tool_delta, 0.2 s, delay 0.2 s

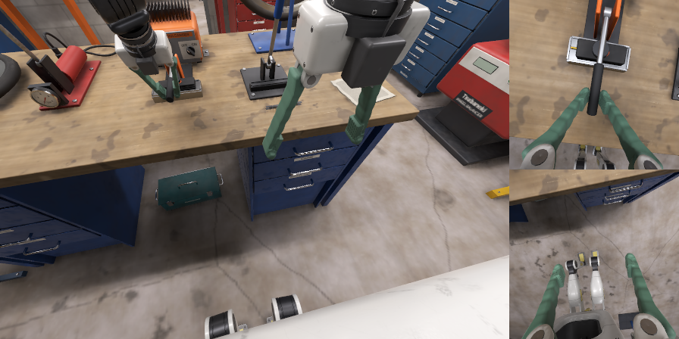R 90 211 198, 0 100 1, 98 0 21, 124. L -242 313 478, -8 94 34, 98 0 21, 19. Camera 1254, 0 83 56, 100 0 0

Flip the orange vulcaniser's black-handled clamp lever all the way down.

R501500501500500500500 L503500503500500500540
